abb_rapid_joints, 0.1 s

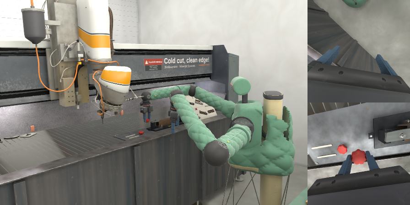R joints 114 33 -106 89 -70 88 -102, 849 -129 112, 0 0 -100, -43 -90 0, 41. L joints 99 81 -64 133 117 -102 58, 479 373 193, 10 -18 -98, 0 98 -18, 110. Torso joints 462. Base. Camera 89 1971 613, 31 -94 -15, -95 -31 -3
T_ROB_R: MoveAbsJ [113.6,32.9,-106.2,88.5,-70.5,87.7,-102.2], vmax, fine, tool0;
T_ROB_R: g_MoveTo 41.2;
T_ROB_L: MoveAbsJ [99.0,81.2,-64.0,133.3,116.7,-101.8,58.3], vmax, fine, tool0;
T_ROB_L: g_MoveTo 110.0;
Set_torso [461.8];
Set_base [0.0,0.0,0.0];

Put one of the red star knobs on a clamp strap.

T_ROB_R: MoveAbsJ [113.8,34.8,-104.9,89.3,-70.8,89.5,-111.8], vmax, fine, tool0;
T_ROB_R: g_MoveTo 31.3;
